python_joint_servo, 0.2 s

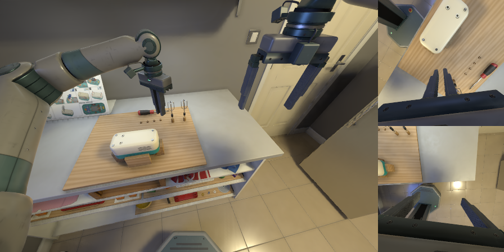R joints 127 47 -92 117 -56 101 -107, 452 -225 1194, 0 0 -100, 0 -100 0, 128. L joints 98 30 -81 99 100 -101 -144, 595 127 1058, -1 0 -100, 56 83 -1, 15. Torso joints 672. Base. Camera 138 0 1402, 73 0 -69, 0 -100 0
right.servo_j([2.210, 0.818, -1.599, 2.043, -0.979, 1.754, -1.866])
right.gripper.move(0.128)
left.servo_j([1.716, 0.527, -1.420, 1.727, 1.743, -1.771, -2.510])
left.gripper.move(0.015)
torso.move(0.672)
base.move(0.000, 0.000, 0.000)

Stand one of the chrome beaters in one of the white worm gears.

right.servo_j([2.209, 0.819, -1.599, 2.043, -0.978, 1.754, -1.866])
left.servo_j([1.726, 0.427, -1.449, 1.464, 1.689, -1.763, -2.280])
left.gripper.move(0.052)
